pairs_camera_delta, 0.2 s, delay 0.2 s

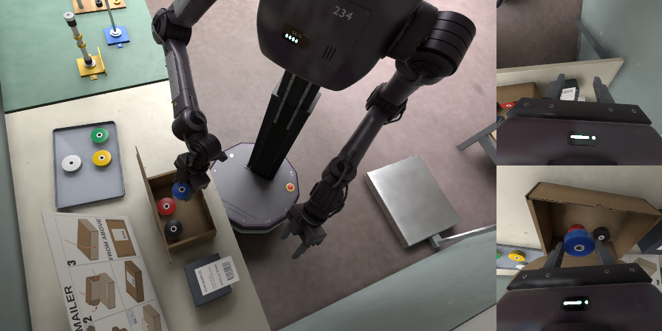R -203 73 957, -43 56 71, 57 78 -27, 58. L 120 228 883, -35 73 59, 43 68 -60, 56. Base. Camera 1819, 15 -42 -90

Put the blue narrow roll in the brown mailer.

R: position x=+19 y=+43 z=-16 rotation rx=+0.3 ry=+1.8 rz=+1.5 grip=-13 | L: position x=+0 y=+0 z=+0
